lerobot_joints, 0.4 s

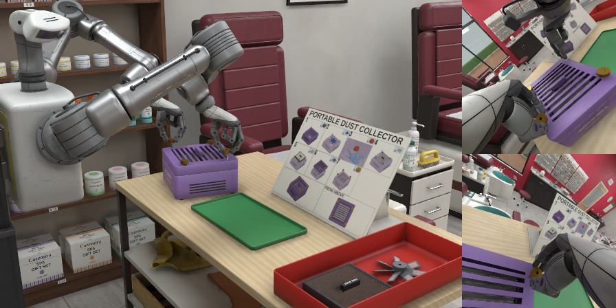R joints 114 35 -103 93 -98 80 -66, 616 -28 153, 0 0 -100, 83 -56 0, 18, tips 16 32 134, 26 66 135, 7 67 136, -11 47 60. L joints 122 73 -123 123 -106 36 -118, 527 183 152, 0 0 -100, -93 37 0, 17, tips 16 -33 134, 26 -67 135, 6 -67 135, -11 -46 60. Torso joints 644. Base. Camera -277 -1427 669, 52 80 -31, 84 -55 -1
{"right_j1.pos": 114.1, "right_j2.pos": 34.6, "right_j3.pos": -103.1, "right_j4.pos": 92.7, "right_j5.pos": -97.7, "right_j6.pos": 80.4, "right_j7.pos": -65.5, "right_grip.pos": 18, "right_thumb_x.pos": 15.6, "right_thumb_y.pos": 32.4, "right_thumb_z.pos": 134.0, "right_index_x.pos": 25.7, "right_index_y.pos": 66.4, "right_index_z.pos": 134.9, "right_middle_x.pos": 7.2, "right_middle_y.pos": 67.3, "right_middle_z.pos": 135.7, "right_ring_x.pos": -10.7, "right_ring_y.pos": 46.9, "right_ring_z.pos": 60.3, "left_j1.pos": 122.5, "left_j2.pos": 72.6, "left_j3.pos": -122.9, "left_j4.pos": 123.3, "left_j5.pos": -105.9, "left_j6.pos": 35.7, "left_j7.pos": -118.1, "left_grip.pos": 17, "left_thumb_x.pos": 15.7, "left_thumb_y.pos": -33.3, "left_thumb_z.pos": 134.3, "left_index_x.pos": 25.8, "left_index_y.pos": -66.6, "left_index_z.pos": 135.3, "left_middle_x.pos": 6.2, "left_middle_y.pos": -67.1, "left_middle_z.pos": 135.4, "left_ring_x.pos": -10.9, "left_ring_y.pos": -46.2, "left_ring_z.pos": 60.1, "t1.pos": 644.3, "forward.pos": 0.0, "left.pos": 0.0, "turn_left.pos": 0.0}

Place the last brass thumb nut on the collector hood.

{"right_j1.pos": 113.5, "right_j2.pos": 34.2, "right_j3.pos": -103.4, "right_j4.pos": 92.8, "right_j5.pos": -98.3, "right_j6.pos": 80.0, "right_j7.pos": -64.8, "right_grip.pos": 3, "right_thumb_x.pos": 14.6, "right_thumb_y.pos": 41.7, "right_thumb_z.pos": 131.0, "right_index_x.pos": 24.5, "right_index_y.pos": 62.7, "right_index_z.pos": 133.7, "right_middle_x.pos": 6.6, "right_middle_y.pos": 60.9, "right_middle_z.pos": 132.7, "right_ring_x.pos": -10.7, "right_ring_y.pos": 47.0, "right_ring_z.pos": 60.3, "left_j1.pos": 121.3, "left_j2.pos": 72.2, "left_j3.pos": -122.5, "left_j4.pos": 123.6, "left_j5.pos": -108.0, "left_j6.pos": 35.7, "left_j7.pos": -116.3, "left_grip.pos": 2, "left_thumb_x.pos": 13.7, "left_thumb_y.pos": -43.3, "left_thumb_z.pos": 131.3, "left_index_x.pos": 25.0, "left_index_y.pos": -62.3, "left_index_z.pos": 134.1, "left_middle_x.pos": 6.2, "left_middle_y.pos": -60.9, "left_middle_z.pos": 133.0, "left_ring_x.pos": -10.9, "left_ring_y.pos": -46.1, "left_ring_z.pos": 60.4, "t1.pos": 644.3, "forward.pos": 0.0, "left.pos": 0.1, "turn_left.pos": 0.0}
